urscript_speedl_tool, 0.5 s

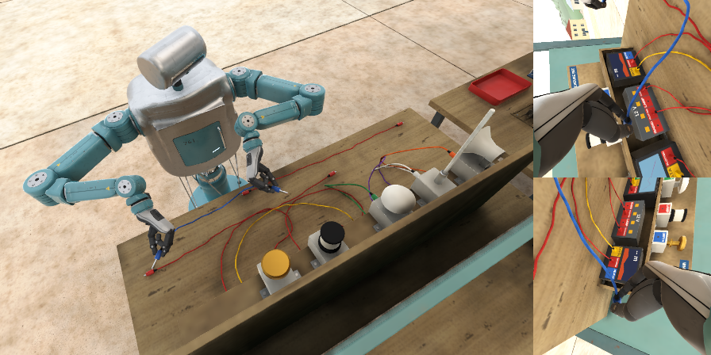R -391 812 310, -19 68 -71, 97 1 -24, 4, tips 15 33 124, 16 58 125, 7 45 64. L -33 764 505, 70 62 -36, 46 0 89, 2, tips 15 -35 124, 16 -59 126, 7 -45 62. Base. Camera 995, -6 81 58, 100 7 0

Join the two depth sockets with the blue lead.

speedl(in_tool([0.056, 0.092, 0.065, -0.45, 0.16, -0.46]), a=5) # right
rq_move(255) # right
set_thumb([0.000, 0.003, -0.002]) # right
set_index([-0.001, -0.005, -0.003]) # right
set_middle([0.000, 0.000, -0.002]) # right
speedl(in_tool([-0.027, -0.135, -0.025, 0.41, 0.01, 0.32]), a=5) # left
rq_move(255) # left
set_thumb([0.000, 0.000, 0.000]) # left
set_index([0.000, 0.000, 0.000]) # left
set_middle([0.000, 0.000, 0.000]) # left
set_base([0.000, 0.000, 0.000])
